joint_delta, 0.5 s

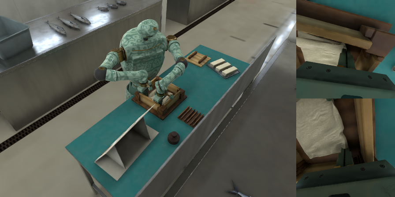R joints 121 42 -109 130 -113 80 -140, 424 -124 41, 5 14 -99, 41 -91 -10, 2. L joints 105 -8 -92 57 -124 115 51, 548 -67 43, -11 6 -99, 41 -91 -10, 2. Torso joints 186. Base. Camera 1463 -587 1162, -64 29 -71, 42 91 0

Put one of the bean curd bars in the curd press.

R502502501498503501495522 L500499500499500500499522 B500500500
